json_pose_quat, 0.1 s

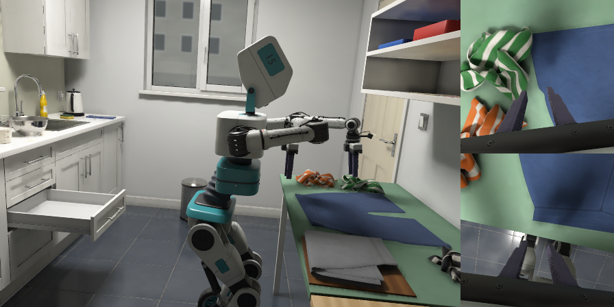R 272 120 907, 0 -1 -100, 12 -99 1, 44. L 617 285 906, 14 2 -99, 14 -99 0, 44. Base. Camera 145 -1628 1353, -9 97 -20, 99 11 7
{"right": {"position": [0.272, 0.120, 0.907], "rotation": [0.003, 0.998, 0.059, 0.001], "gripper": 0.044}, "left": {"position": [0.617, 0.285, 0.906], "rotation": [0.004, -0.995, -0.069, -0.069], "gripper": 0.044}, "base": [0.000, 0.000, 0.000]}

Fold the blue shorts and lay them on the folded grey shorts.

{"right": {"position": [0.268, 0.135, 0.903], "rotation": [-0.002, 0.998, 0.059, 0.001]}, "left": {"position": [0.622, 0.286, 0.903], "rotation": [0.004, -0.995, -0.070, -0.071]}}
